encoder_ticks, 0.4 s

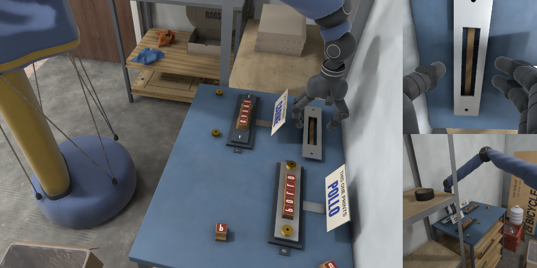R joints -50 125 6 76 -45 32 -30, 706 -836 60, -1 0 -100, -73 68 1, 71, tips 0 -48 177, 15 46 178, -15 46 178. Torso joints 681. Base. Camera 34 -1345 761, 33 63 -70, 88 -47 -1
1474,3471,2117,2909,1530,2412,1707,71,0,-48,177,15,46,178,-15,46,178,681,0,0,2048

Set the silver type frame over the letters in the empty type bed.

1455,3473,2127,2903,1540,2409,1714,65,0,-43,176,15,42,177,-15,42,177,681,0,0,2048
